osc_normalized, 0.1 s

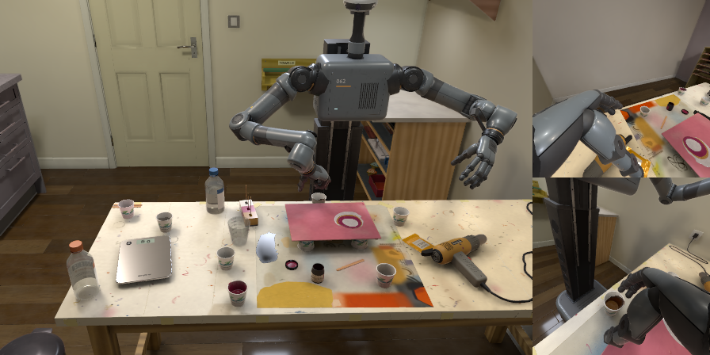R 350 -197 887, -33 -14 -93, -34 94 -2, 70, tips 17 4 124, 28 90 125, 6 90 125, -13 40 67. L 558 245 1054, -10 -61 -79, -99 16 1, 96, tips 17 13 122, 29 -106 123, 6 -107 125, -18 -107 121. Base. Camera 1731 -465 1683, -88 6 -48, 6 100 1

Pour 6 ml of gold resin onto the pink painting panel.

[-0.019, 0.085, -0.028, -0.006, 0.032, 0.077, -0.47, 0.000, 0.000, 0.000, 0.000, 0.000, 0.000, 0.000, 0.000, 0.000, 0.000, 0.000, 0.000, 0.000, 0.000, 0.000, 0.000, 0.000, 0.000, -1.00, 0.000, 0.000, 0.000, 0.000, 0.000, 0.000, 0.000, 0.000, 0.000, 0.000, 0.000, 0.000, 0.000, 0.000, 0.000]
